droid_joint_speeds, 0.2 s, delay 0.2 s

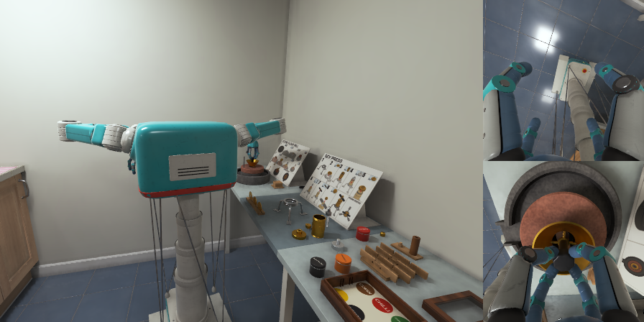R joints 58 89 -63 86 98 -83 156, 433 -551 164, -2 0 -100, -83 -56 2, 23, tips 0 -18 123, 19 0 123, 0 18 123, -18 0 123. L joints 75 62 -69 133 -91 88 54, 331 201 170, 1 0 -100, 85 -52 1, 106, tips 0 60 123, 60 0 123, 0 -59 123, -60 0 123. Torso joints 479. Base. Camera -1037 193 532, 89 -40 -23, -40 -92 2

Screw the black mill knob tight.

[0.01, -0.01, 0.01, -0.02, -0.01, 0.00, 0.01, 0.94, 0.000, -0.015, 0.009, 0.021, 0.000, 0.010, 0.000, 0.019, 0.014, -0.014, 0.000, 0.014, 0.00, 0.00, 0.00, 0.00, 0.00, 0.00, 0.00, 0.16, 0.000, 0.000, 0.000, 0.000, 0.000, 0.000, 0.000, 0.000, 0.000, 0.000, 0.000, 0.000, 0.000, 0.000, 0.000, 0.00]
